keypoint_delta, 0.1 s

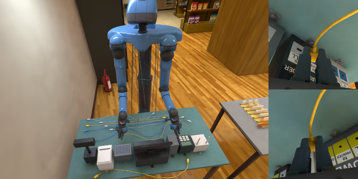R -176 1124 672, -16 93 -34, 90 0 -44, 14. L 337 1114 690, 24 93 -29, 78 -1 62, 14. Base. Camera 1195, -3 64 77, 100 5 0

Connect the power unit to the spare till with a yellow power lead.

R496497497521501488496501504 L450500499482500484501500505 B500500500
